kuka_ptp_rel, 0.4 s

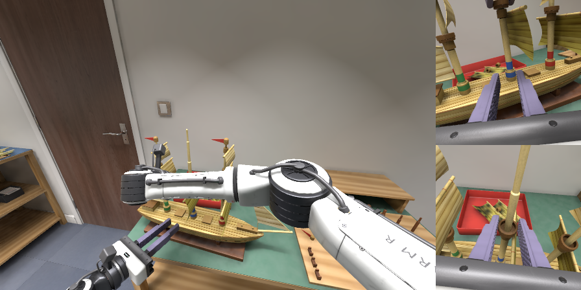R joints 92 -10 -100 64 37 -93 -79, 661 11 276, 78 -37 -51, -43 -90 0, 34. L joints 20 38 -44 94 -38 6 79, 587 83 141, 74 -67 -9, -67 -74 0, 30. Torso joints 389. Base. Camera 161 -14 623, 91 -14 -40, -15 -99 0

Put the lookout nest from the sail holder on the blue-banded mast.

R: PTP_REL {A1 -0.34, A2 -0.10, A3 -0.23, A4 -0.16, A5 -0.24, A6 0.19, A7 0.24}
R: GRIP(46.8)
